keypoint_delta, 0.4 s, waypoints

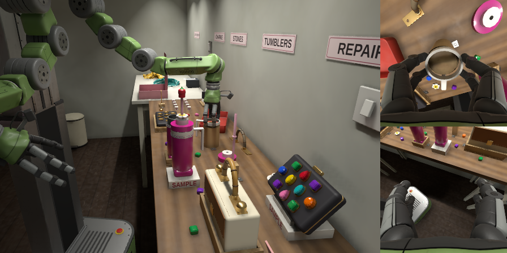R -334 322 593, 62 65 43, 56 2 -83, 126, tips 18 -74 147, 18 74 147, -18 74 147, -18 -74 147. L 102 390 1124, 0 100 0, -29 0 -96, 62, tips 19 40 146, 18 -38 146, -18 -39 146, -18 41 147. Base. Camera 513, 0 35 94, 100 0 0

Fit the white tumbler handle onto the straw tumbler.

R499500500501500499501500499 L497435474483501524515500476t500492499i500518497m500519497r500478496 B500500500
